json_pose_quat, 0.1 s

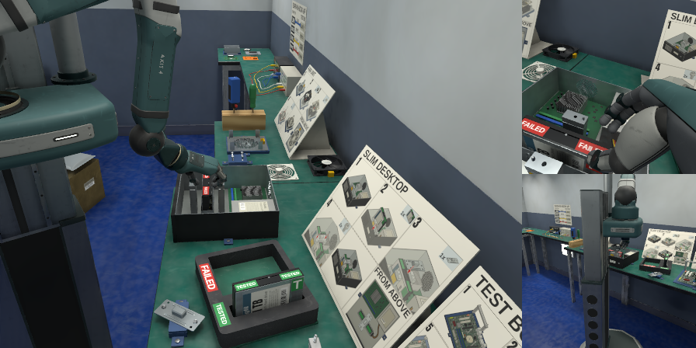R 10 435 138, -43 26 -87, 52 85 0, 35, tips 15 22 124, 23 72 125, 7 72 125. Base. Camera 856 16 661, -72 51 -47, 57 82 2
{"arm": {"position": [0.010, 0.435, 0.138], "rotation": [0.250, -0.263, -0.929, -0.071], "gripper": 0.035, "thumb": [0.015, 0.022, 0.124], "index": [0.023, 0.072, 0.125], "middle": [0.007, 0.072, 0.125]}, "base": [0.000, 0.000, 0.000]}

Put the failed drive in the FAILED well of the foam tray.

{"arm": {"position": [0.000, 0.441, 0.117], "rotation": [0.251, -0.251, -0.932, -0.067], "gripper": 0.034}}
